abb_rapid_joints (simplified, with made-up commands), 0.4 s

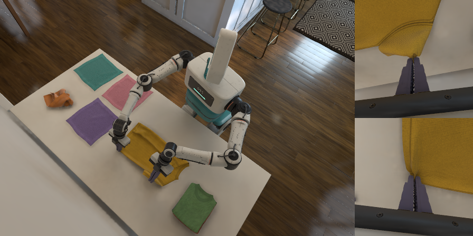R joints 87 6 -93 37 -93 74 -159, 680 -107 817, 21 3 -98, -19 98 -1, 3. L joints 97 34 -98 87 -113 72 -116, 646 189 896, 52 7 -85, -10 99 2, 3. Torso joints 282. Base. Camera 788 415 2128, -36 -31 -88, -76 64 9
T_ROB_R: MoveAbsJ [87.4,6.1,-93.4,37.4,-93.4,74.4,-159.1], v10, fine, tool0;
T_ROB_R: g_MoveTo 3.0;
T_ROB_L: MoveAbsJ [96.9,33.9,-98.1,87.4,-112.6,71.6,-115.7], v10, fine, tool0;
T_ROB_L: g_MoveTo 3.1;
Set_torso [281.9];
Set_base [0.0,0.0,0.0];

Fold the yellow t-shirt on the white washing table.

T_ROB_R: MoveAbsJ [87.6,9.0,-93.5,43.0,-94.1,73.0,-156.1], v60, fine, tool0;
T_ROB_R: g_MoveTo 2.8;
T_ROB_L: MoveAbsJ [97.5,34.2,-98.2,88.8,-113.6,72.3,-114.1], v20, fine, tool0;
T_ROB_L: g_MoveTo 2.1;
Set_base [-0.1,0.0,0.0];
